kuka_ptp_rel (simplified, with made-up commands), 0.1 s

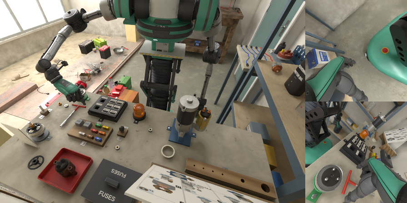R joints 34 74 -51 80 118 -66 -98, 410 -407 899, 9 -2 -100, 10 99 -1, 63, tips 15 -8 124, 15 96 127, 6 44 73, -10 40 66, -21 39 59. L joints -20 22 -22 50 23 -16 7, 52 312 489, -48 2 -88, -88 1 48, 96, tips 15 12 123, 21 -106 124, 4 -106 125, -13 -107 122, -28 -104 102. Torso joints 363. Base. Camera 878 110 1447, -70 -13 -70, -20 98 1

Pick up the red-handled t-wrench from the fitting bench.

R: PTP_REL {A1 -0.41, A2 -0.83, A3 -0.12, A4 -1.12, A5 -0.31, A6 -0.16, A7 -1.76}
R: GRIP(67.5)
R: SET_little({little_x -0.1, little_y -0.5, little_z 1.1})
L: PTP_REL {A1 0.01, A2 0.02, A3 -0.04, A4 -0.04, A5 0.07, A6 0.07, A7 -0.03}
